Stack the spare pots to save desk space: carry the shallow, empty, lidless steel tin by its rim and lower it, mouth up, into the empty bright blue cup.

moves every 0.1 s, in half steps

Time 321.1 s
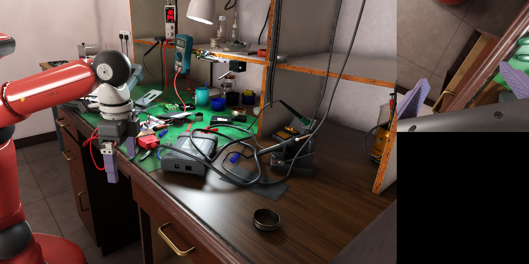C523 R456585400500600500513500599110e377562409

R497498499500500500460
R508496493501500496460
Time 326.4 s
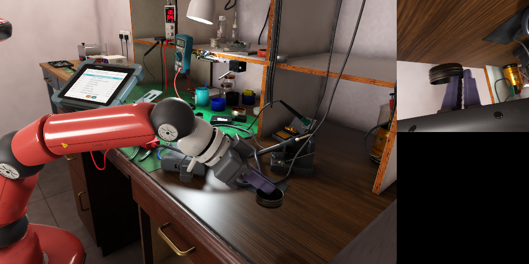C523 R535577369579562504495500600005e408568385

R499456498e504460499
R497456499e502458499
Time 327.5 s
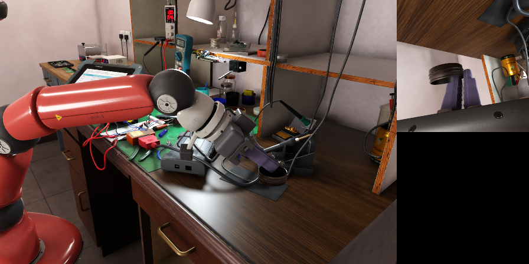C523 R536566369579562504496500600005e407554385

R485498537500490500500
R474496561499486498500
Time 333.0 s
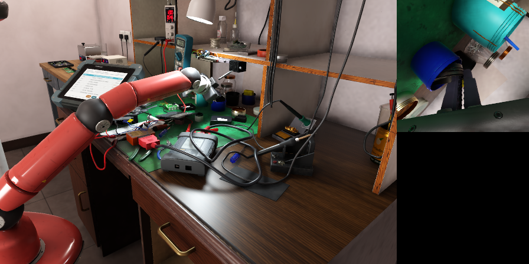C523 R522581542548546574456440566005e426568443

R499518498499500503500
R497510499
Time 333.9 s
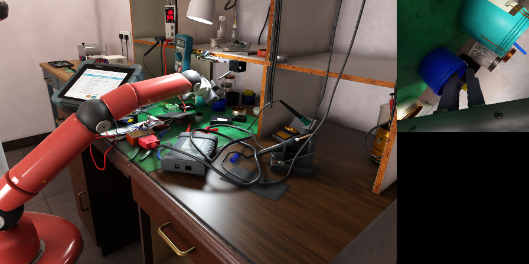C523 R522583542548547574456440567012e427568443

R497494497
R495484491
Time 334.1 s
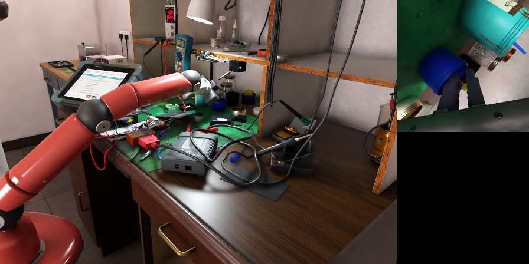C523 R522583542548547574456440567012e427568443

R491474486
R482466479497500499500
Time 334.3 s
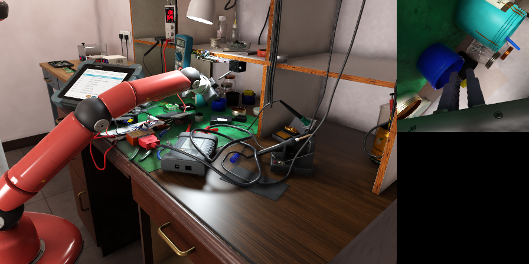C523 R521580540548547574456440567012e426567442

R476464472493498498506
R466470463485492494500
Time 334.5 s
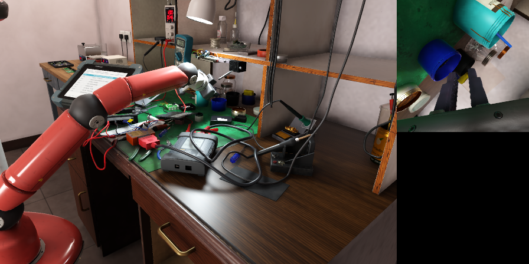C523 R518576537548549573455443568018e424564440

R458482457477488493514
R451482453472484491500
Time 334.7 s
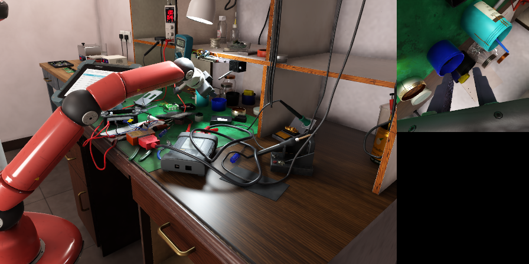C523 R514575533546554570449451571032e421560437

R447474450471482489525
R448464446473482488500
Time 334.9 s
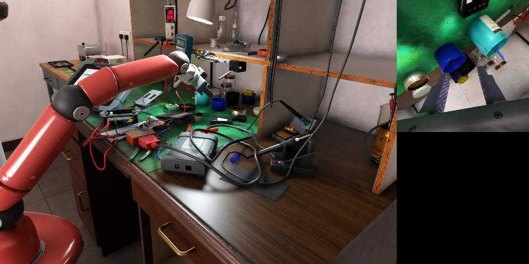C523 R510573529544558568444458572046e417556434

R450456445473482488524
R454454452475482489500
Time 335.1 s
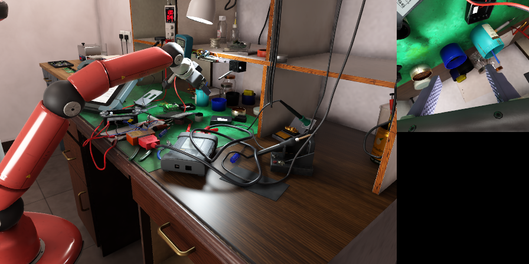C523 R503567522542564564436470571070e413552432

R461456460480484490500
R472466467487488492500
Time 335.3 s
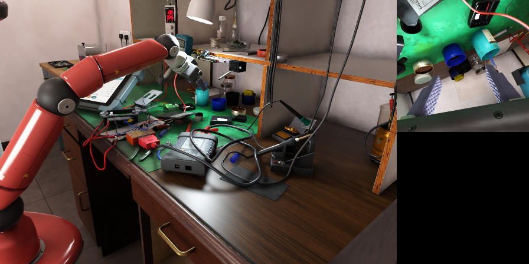C523 R500563518541567562431477569070e410550430

R480476477492492494500
R488488489495494497500
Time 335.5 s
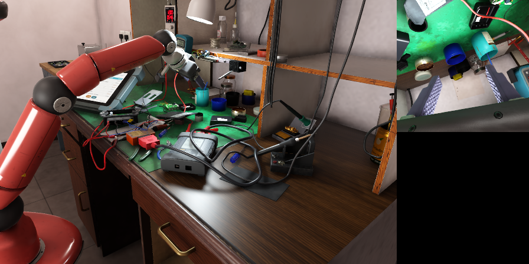C523 R498561516540568562429480568070e408549429

hold
hold
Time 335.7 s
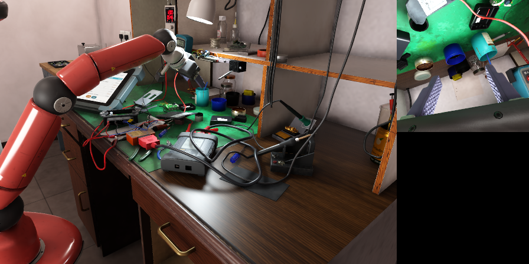C523 R498561516540568562429481567070e409549429

hold
hold
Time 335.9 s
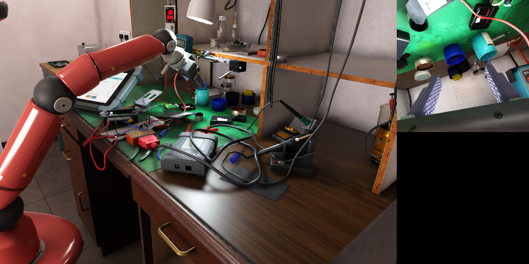C523 R498561516540568562429481567070e409549429

hold
hold
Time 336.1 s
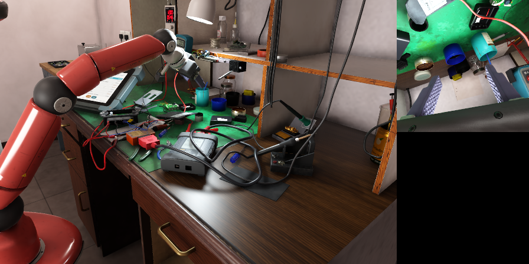C523 R498561516540568562429481567070e409549429

hold
hold
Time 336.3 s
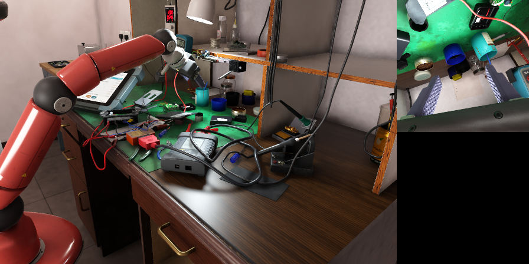C523 R498561516540568562429481567070e409549429

done
